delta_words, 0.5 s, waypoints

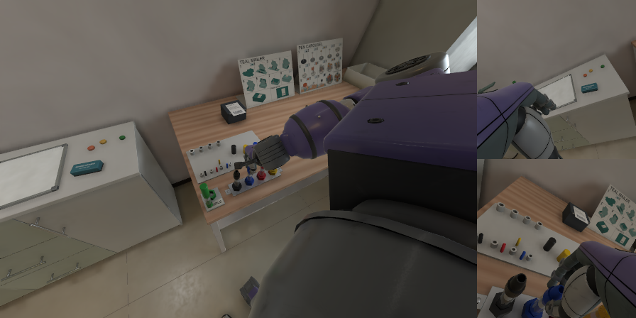R 45 479 357, -1 100 -1, -17 0 99, 15, tips 14 31 124, 24 60 125, 6 61 125, -11 43 55. L -468 131 17, 0 100 0, 71 0 -71, 96, tips 15 12 123, 21 -106 124, 4 -106 125, -13 -107 122. Base. Head -45 50. Camera 577, 0 77 64, 100 0 0

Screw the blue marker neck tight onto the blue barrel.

R away 1 cw 60 tipright 1 close 15t505531487i497484494m499485493r500500500 L right 0 B500500500
